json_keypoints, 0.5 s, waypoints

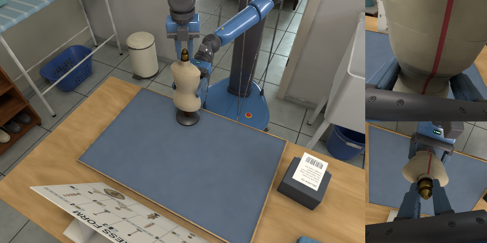R 685 7 324, -1 0 -100, -45 89 1, 25. L 686 6 169, 96 0 -27, 0 -100 0, 86. Base. Camera 1269 346 821, -53 -33 -78, -48 88 -5
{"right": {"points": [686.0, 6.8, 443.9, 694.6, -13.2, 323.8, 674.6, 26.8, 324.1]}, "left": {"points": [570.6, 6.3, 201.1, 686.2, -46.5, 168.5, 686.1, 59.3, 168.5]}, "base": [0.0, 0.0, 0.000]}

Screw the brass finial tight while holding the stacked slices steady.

{"right": {"points": [685.7, 6.6, 443.6, 674.8, -8.1, 323.7, 694.7, 21.7, 323.6]}, "left": {"points": [570.8, 6.4, 201.0, 686.3, -45.1, 168.2, 686.2, 57.9, 168.2]}, "base": [0.2, 0.1, 0.000]}
